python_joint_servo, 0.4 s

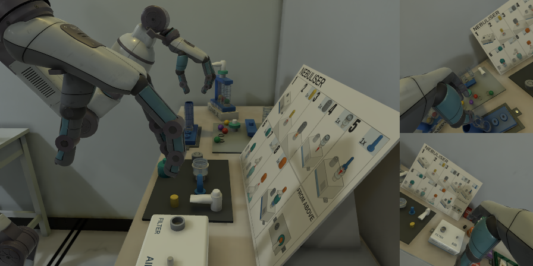R joints 62 56 -32 128 -134 91 -132, 640 -267 1029, 0 0 -100, 100 0 0, 119, tips 21 -14 152, 30 130 154, 6 130 155. L joints 45 16 10 120 17 -104 0, 677 350 975, 3 1 -100, -100 -3 -3, 38, tips 22 -29 153, 30 -87 154, 6 -88 155. Torso joints 473. Base. Camera 774 -575 1187, -8 92 -38, 100 8 -2
right.servo_j([1.084, 0.977, -0.550, 2.235, -2.341, 1.589, -2.308])
right.gripper.move(0.119)
right.move_thumb(0.021, -0.014, 0.152)
right.move_index(0.030, 0.130, 0.154)
right.move_middle(0.006, 0.130, 0.155)
left.servo_j([0.785, 0.280, 0.179, 2.097, 0.298, -1.818, 0.004])
left.gripper.move(0.038)
left.move_thumb(0.022, -0.029, 0.153)
left.move_index(0.030, -0.087, 0.154)
left.move_middle(0.006, -0.088, 0.155)
torso.move(0.473)
base.move(0.000, 0.000, 0.000)

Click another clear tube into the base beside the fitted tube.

right.servo_j([1.083, 0.978, -0.549, 2.234, -2.341, 1.588, -2.307])
left.servo_j([0.955, 0.290, 0.113, 1.846, 0.276, -1.739, -0.010])
left.gripper.move(0.036)
left.move_thumb(0.021, -0.030, 0.153)
left.move_index(0.030, -0.086, 0.154)
left.move_middle(0.006, -0.087, 0.154)
